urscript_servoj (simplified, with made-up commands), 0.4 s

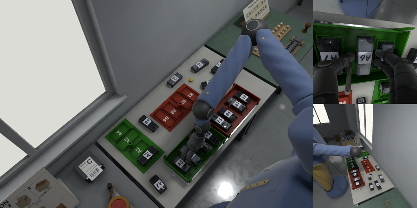R joints 92 27 -116 131 -57 -16 90, 483 -3 52, -2 21 -98, -12 97 21, 55, tips 0 -39 176, 15 38 178, -15 38 178. Torso joints 753. Base. Camera 153 425 1402, 44 -31 -84, -64 -76 -6
servoj([1.6018, 0.4730, -2.0312, 2.2813, -0.9899, -0.2789, 1.5737])
rq_move(163)
set_thumb([0.000, -0.039, 0.176])
set_index([0.015, 0.038, 0.178])
set_middle([-0.015, 0.038, 0.178])
set_torso([0.753])
set_base([0.000, 0.000, 0.0000])

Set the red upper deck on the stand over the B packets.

servoj([1.7177, 0.4837, -1.9786, 2.3396, -1.0332, -0.1598, 1.6206])
rq_move(183)
set_thumb([0.000, -0.030, 0.176])
set_index([0.015, 0.033, 0.178])
set_middle([-0.015, 0.033, 0.178])
set_torso([0.752])
set_base([0.000, 0.000, 0.0001])
